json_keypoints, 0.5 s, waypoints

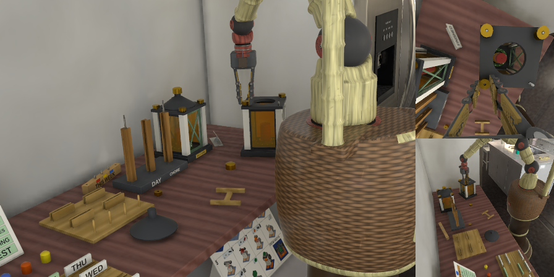R 588 -384 226, 0 0 -100, -87 -48 0, 25. Base. Camera -476 1175 697, 60 -74 -31, -79 -61 -7
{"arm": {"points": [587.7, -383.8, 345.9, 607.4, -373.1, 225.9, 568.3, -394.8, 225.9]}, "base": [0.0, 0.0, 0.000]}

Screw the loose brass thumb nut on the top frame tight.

{"arm": {"points": [588.9, -384.3, 345.3, 602.3, -393.5, 225.3, 575.0, -375.0, 225.4]}, "base": [0.4, 0.7, 0.000]}
